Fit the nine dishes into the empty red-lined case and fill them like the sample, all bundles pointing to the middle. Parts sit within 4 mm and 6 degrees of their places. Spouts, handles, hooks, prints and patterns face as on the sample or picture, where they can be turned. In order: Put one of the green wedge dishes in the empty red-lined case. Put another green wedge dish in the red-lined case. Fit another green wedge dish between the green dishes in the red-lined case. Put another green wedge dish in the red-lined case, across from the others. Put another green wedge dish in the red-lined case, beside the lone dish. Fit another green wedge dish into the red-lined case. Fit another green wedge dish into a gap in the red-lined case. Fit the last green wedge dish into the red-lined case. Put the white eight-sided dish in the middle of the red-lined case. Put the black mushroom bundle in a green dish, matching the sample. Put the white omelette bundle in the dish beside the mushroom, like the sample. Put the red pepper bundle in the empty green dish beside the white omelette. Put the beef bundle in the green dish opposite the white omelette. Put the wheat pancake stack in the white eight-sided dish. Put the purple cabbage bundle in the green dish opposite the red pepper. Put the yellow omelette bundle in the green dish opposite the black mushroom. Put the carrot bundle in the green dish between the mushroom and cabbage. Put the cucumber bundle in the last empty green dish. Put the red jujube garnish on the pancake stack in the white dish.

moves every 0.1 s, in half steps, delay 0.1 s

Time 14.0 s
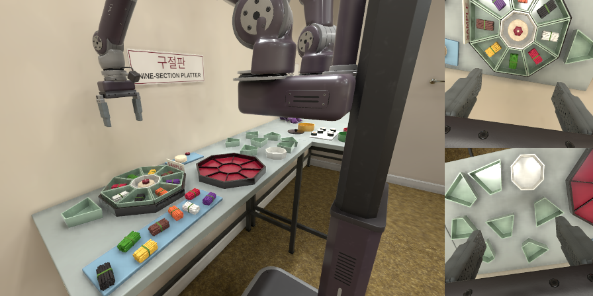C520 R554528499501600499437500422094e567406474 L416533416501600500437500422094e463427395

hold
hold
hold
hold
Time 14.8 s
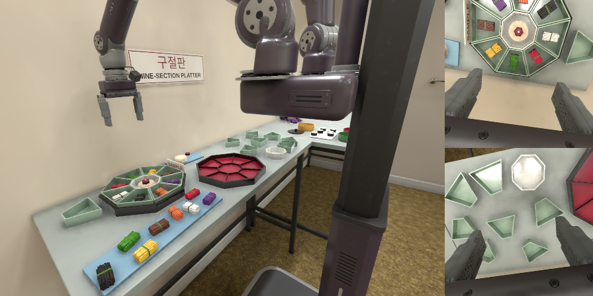C520 R555528499500600499437499422094e567407474 L417533416500600500437500422094e463428395

L496508491500500500496
L488518482
L481532465
L474544450
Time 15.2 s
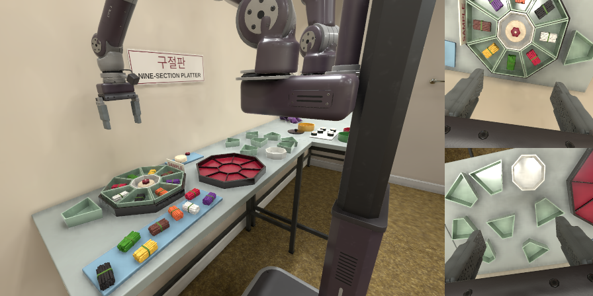C520 R555528499500600499437499422094e567407474 L414537412501600500437500422090e460431393

L468558441
L465568435
L463574434500498502500
L463580436
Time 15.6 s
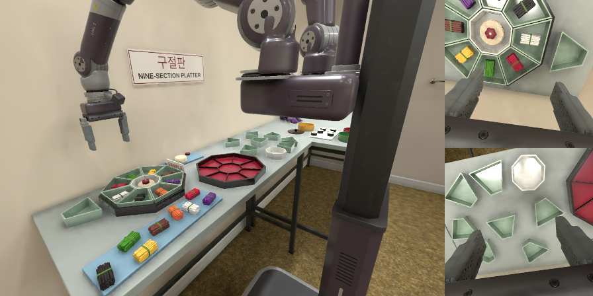C520 R555528499500600499437499422094e567407474 L406552399501600500438501422090e452443387

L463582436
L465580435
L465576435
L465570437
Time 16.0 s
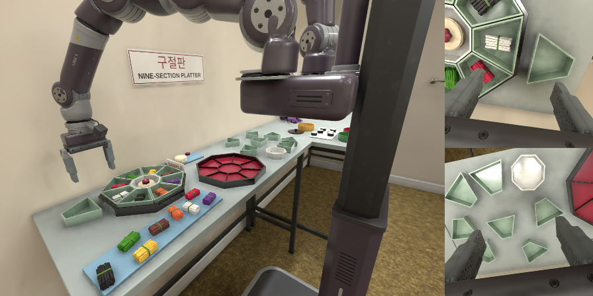C520 R555528499500600499437499422094e567407474 L398570385501600500438501422090e444461378

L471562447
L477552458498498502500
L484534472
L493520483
